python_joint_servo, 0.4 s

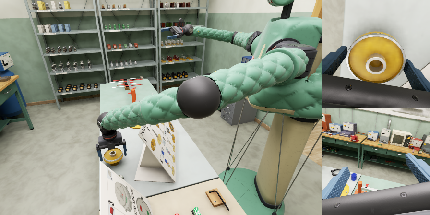R joints 18 86 -8 124 -83 14 -26, 721 -413 1330, 81 58 -7, 56 -74 37, 110. L joints 90 48 -119 80 -85 62 -31, 863 426 827, 0 0 -100, -88 -47 0, 110. Torso joints 737. Base. Camera 479 1086 1474, 17 -87 -46, -98 -18 -2
right.servo_j([0.307, 1.505, -0.132, 2.158, -1.454, 0.247, -0.460])
right.gripper.move(0.110)
left.servo_j([1.577, 0.841, -2.070, 1.403, -1.478, 1.075, -0.544])
left.gripper.move(0.110)
torso.move(0.737)
base.move(0.000, 0.000, 0.000)

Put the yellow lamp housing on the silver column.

right.servo_j([0.313, 1.499, -0.136, 2.156, -1.458, 0.253, -0.458])
left.servo_j([1.575, 0.838, -2.069, 1.398, -1.474, 1.078, -0.548])
left.gripper.move(0.092)
